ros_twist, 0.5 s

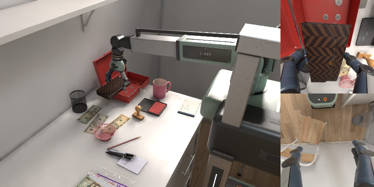R 630 61 320, 0 0 -100, 0 100 0, 126, tips 0 -75 146, 12 74 147, -12 74 147. L 57 810 107, -12 1 -99, -8 -100 0, 84, tips 0 51 146, 12 -50 147, -12 -50 147. Camera -872 141 815, 72 40 -56, 49 -87 0

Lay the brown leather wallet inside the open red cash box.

right_twist: {linear: {x: 0.000, y: 0.000, z: 0.000}, angular: {x: 0.00, y: 0.00, z: 0.00}}
right_gripper: {position: 0.126}
right_thumb: {thumb_x: 0.000, thumb_y: 0.000, thumb_z: 0.000}
right_index: {index_x: 0.000, index_y: 0.000, index_z: 0.000}
right_middle: {middle_x: 0.000, middle_y: 0.000, middle_z: 0.000}
left_twist: {linear: {x: 0.201, y: 0.000, z: -0.008}, angular: {x: 0.00, y: 0.01, z: 0.08}}
left_gripper: {position: 0.069}
left_thumb: {thumb_x: 0.000, thumb_y: 0.000, thumb_z: 0.000}
left_index: {index_x: 0.000, index_y: 0.000, index_z: 0.000}
left_middle: {middle_x: 0.000, middle_y: 0.000, middle_z: 0.000}
